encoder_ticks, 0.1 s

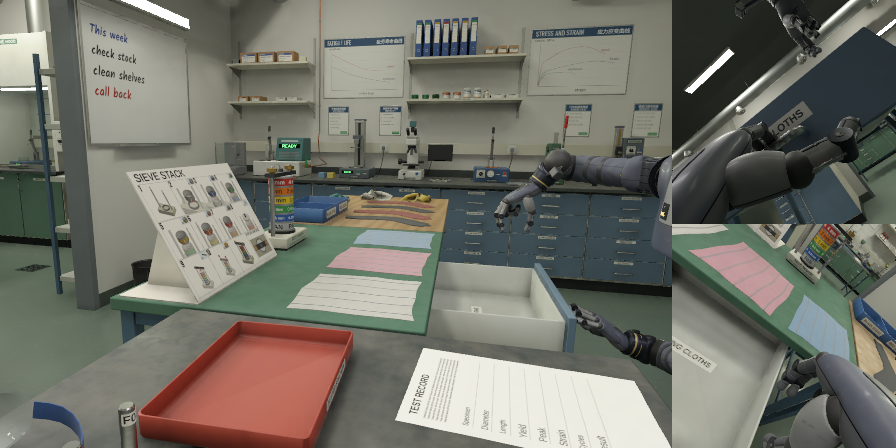R joints 91 57 -83 135 -120 88 -101, 454 -180 902, -1 0 -100, 100 -2 -1, 50, tips 15 14 124, 23 79 126, 6 79 126, -10 40 66, -21 39 59. L joints 10 17 -96 91 -94 -97 106, 330 0 655, 92 1 -39, -39 0 -92, 44, tips 109 -33 67, 24 -93 112, 5 -91 112, -13 -91 113, -31 -103 103. Torso joints 562. Base. Camera 621 1261 1150, 26 -95 -18, -97 -26 1
3087,2697,1100,3584,681,3047,894,50,15,14,124,23,79,126,6,79,126,-10,40,66,-21,39,59,2157,2245,960,3081,973,943,3252,44,109,-33,67,24,-93,112,5,-91,112,-13,-91,113,-31,-103,103,562,0,0,2048

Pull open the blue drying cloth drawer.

3088,2697,1101,3586,682,3048,896,50,14,14,124,24,80,125,6,79,126,-10,41,66,-21,39,59,2144,2241,950,3068,952,923,3259,42,109,-33,67,24,-89,112,5,-89,111,-13,-85,113,-31,-101,104,562,0,0,2048
